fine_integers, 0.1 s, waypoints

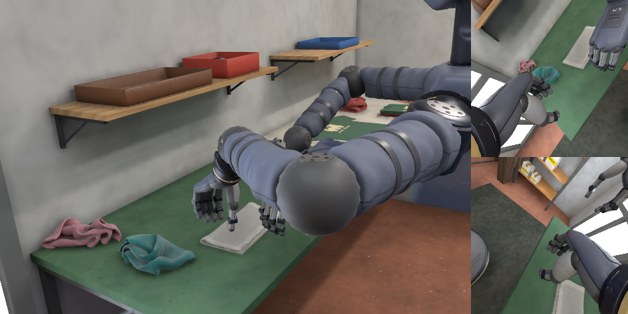R 419 81 113, 0 0 -100, -1 100 0, 46, tips 14 16 125, 21 77 125, 4 78 126, -13 78 122, -28 80 110. L 458 290 213, 0 0 -100, -89 45 0, 41, tips 15 -19 124, 21 -75 125, 4 -75 125, -13 -75 122, -28 -78 109. Base. Camera -52 992 647, 53 -79 -32, -84 -54 -5
41858,8120,11280,-108,31391,14,4595,1447,1645,12476,2119,7697,12546,401,7782,12568,-1284,7815,12172,-2801,8010,10951,45847,28969,21276,16473,-26726,45,4128,1505,-1876,12426,2073,-7495,12522,424,-7513,12485,-1257,-7547,12157,-2802,-7769,10949,0,0,0

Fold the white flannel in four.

41845,8056,11265,-35,31447,-41,4524,1462,1690,12477,2113,7617,12544,404,7790,12565,-1279,7750,12176,-2796,8027,10949,45868,28965,21259,16473,-26722,39,4132,1516,-1905,12427,2070,-7449,12519,427,-7468,12481,-1254,-7505,12156,-2796,-7737,10947,7811,-1,3
